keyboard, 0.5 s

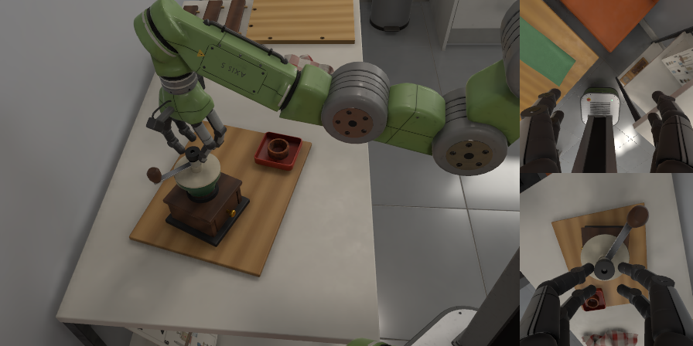R -166 627 618, 1 100 1, -87 0 49, 33, tips 19 -25 146, 18 25 146, -18 24 146, -18 -24 146. L 76 686 120, 0 100 0, -60 0 80, 126, tips 18 74 147, 18 -74 147, -18 -74 147, -18 74 147. Base. Camera 832, -5 76 65, 100 7 0

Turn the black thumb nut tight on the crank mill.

R> a18 r1 s2 q62
